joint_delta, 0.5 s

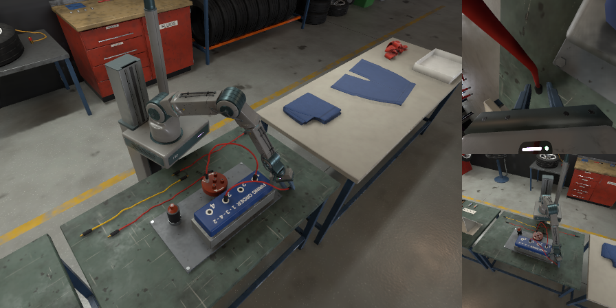R joints -6 62 12 93 26 -7 57, 692 186 25, 50 21 -84, -82 -21 -54, 32. Torso joints 569. Base. Camera 873 -702 1117, -36 60 -71, 84 55 4

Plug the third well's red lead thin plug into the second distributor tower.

R498505498493501503500468 B500500500
